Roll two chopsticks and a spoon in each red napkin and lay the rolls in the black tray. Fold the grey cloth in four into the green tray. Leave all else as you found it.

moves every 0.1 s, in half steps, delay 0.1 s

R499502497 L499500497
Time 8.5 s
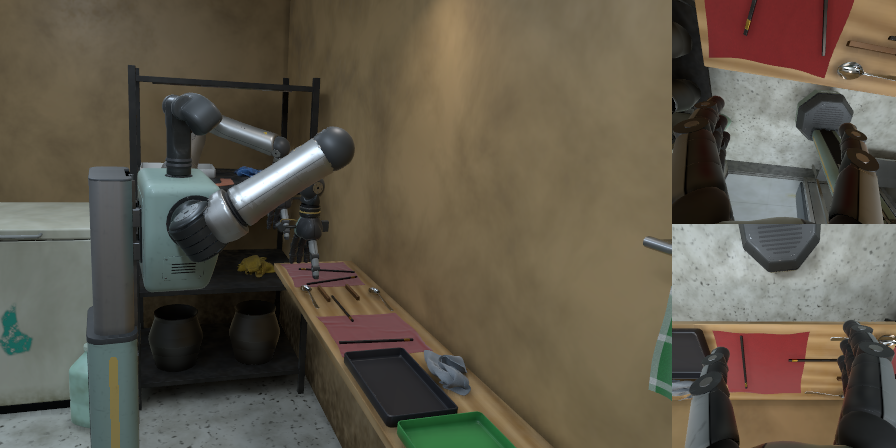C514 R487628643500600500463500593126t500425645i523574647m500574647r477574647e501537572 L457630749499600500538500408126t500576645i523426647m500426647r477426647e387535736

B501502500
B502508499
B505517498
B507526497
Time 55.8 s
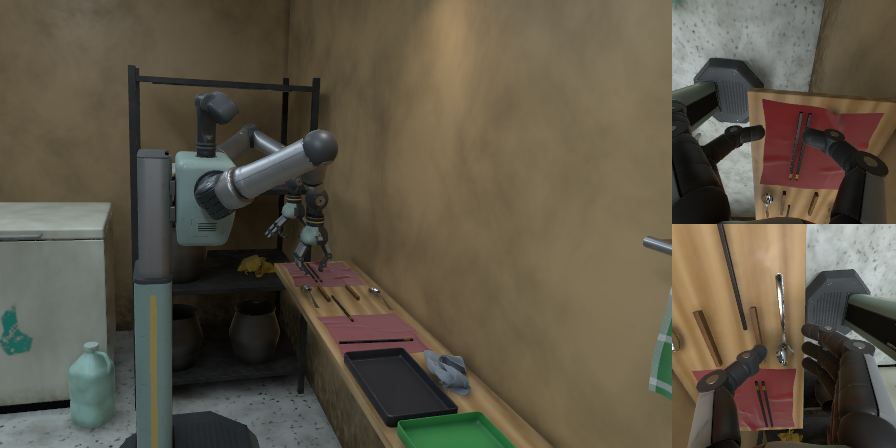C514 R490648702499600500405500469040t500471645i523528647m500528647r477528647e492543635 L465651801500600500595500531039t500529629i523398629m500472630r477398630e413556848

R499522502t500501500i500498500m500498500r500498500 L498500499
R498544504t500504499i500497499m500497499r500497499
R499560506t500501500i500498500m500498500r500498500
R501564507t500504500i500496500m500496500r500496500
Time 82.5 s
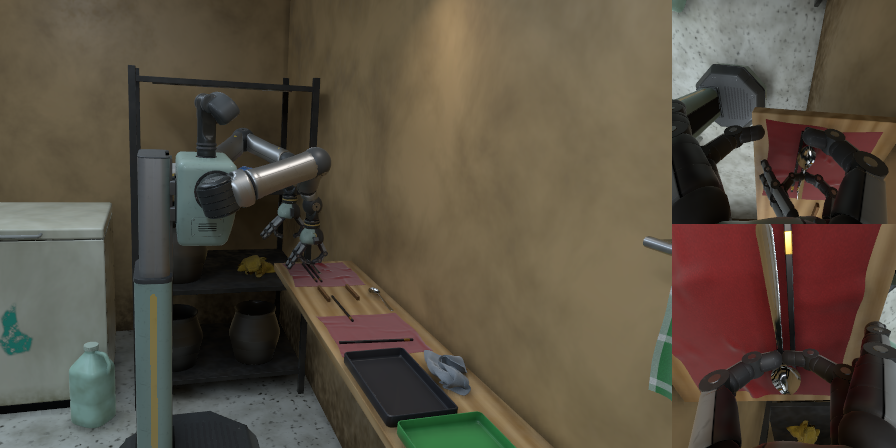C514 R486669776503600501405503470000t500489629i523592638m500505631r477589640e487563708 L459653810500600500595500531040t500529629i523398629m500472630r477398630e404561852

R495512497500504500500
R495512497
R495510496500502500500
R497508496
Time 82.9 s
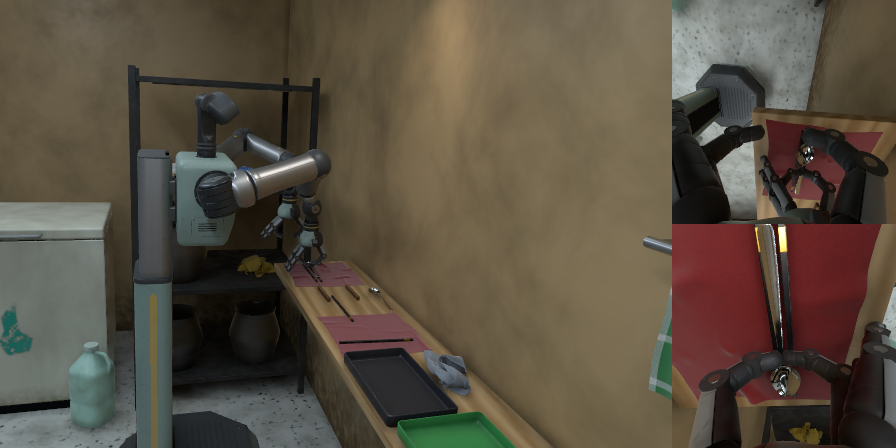C514 R485671776503600501404503472000t500489629i523592638m500505631r477589640e487564708 L459653810500600500595500531040t500529629i523398629m500472630r477398630e404561852

R499506497
R499504497
hold
hold
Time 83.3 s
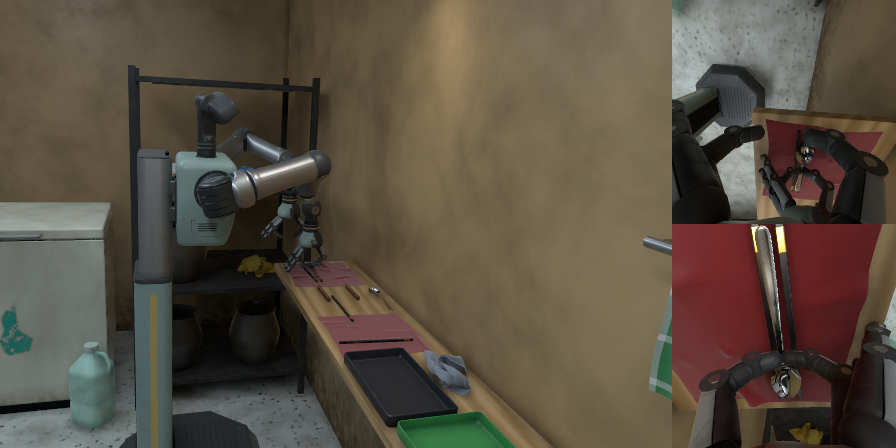C514 R485672776503600501404503472000t500489629i523592638m500505631r477589640e487565708 L459653810500600500595500531040t500529629i523398629m500472630r477398630e404561852

hold
hold
hold
hold
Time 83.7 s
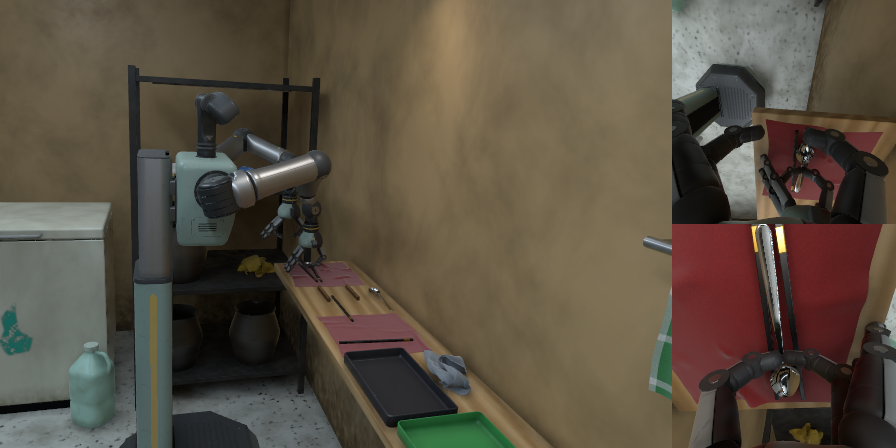C514 R485672776503600501404503472000t500489629i523592638m500506631r477589640e487565709 L459653810500600500595500531040t500529629i523398629m500472630r477398630e404561852

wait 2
Rt500501499m500498499
Rt500499500m500501500
hold
Rt500499500
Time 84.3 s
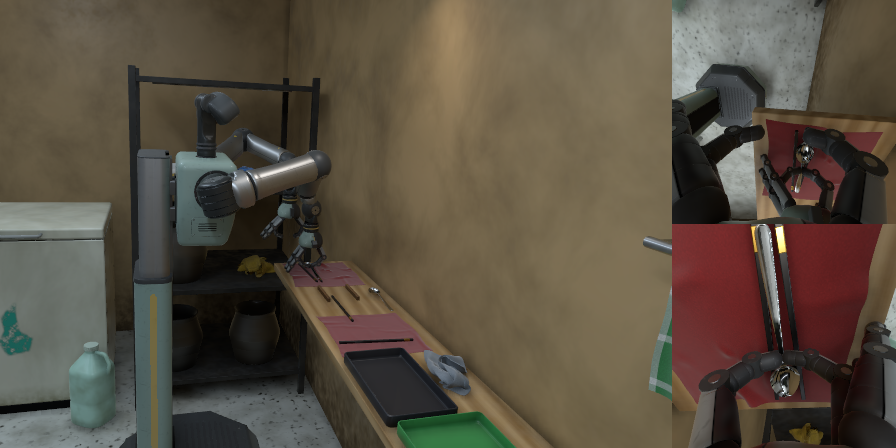C514 R485672776503600501404503472000t500489629i523592638m500506631r477589640e487565709 L459653810500600500595500531040t500529629i523398629m500472630r477398630e404561852

Rt500498500m500502500
Rt500497500m500503500
Rt500494500i500502498m500507500r500503498
Rt500492500i500506495m500510500r500508494
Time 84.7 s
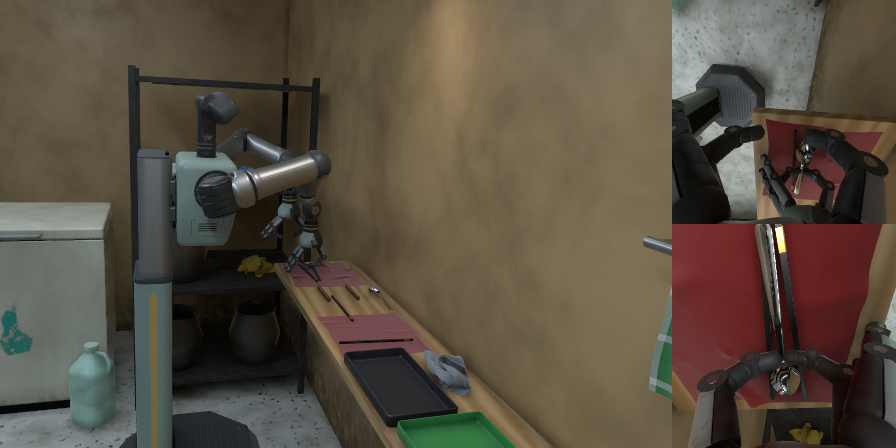C514 R485672776503600501404503472004t500487629i523592638m500509631r477589640e487565709 L459653810500600500595500531040t500529629i523398629m500472630r477398630e404561852

Rt500494500i500508493r500510493
Rt500498500i500508494m500504499r500510492
Ri500506496
Rr500504496
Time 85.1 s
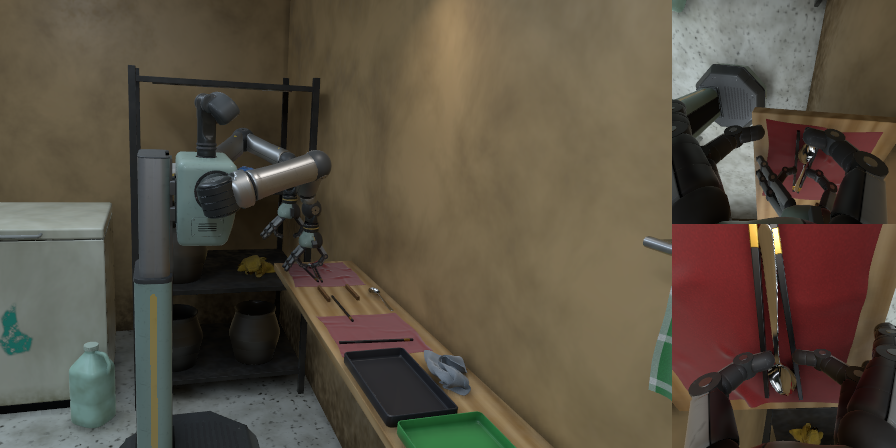C514 R485672776503600501404503472018t500481629i523601631m500517631r477599632e487565709 L459653810500600500595500531040t500529629i523398629m500472630r477398630e404561852

Ri500501499
hold
Ri500502498r500501499
hold
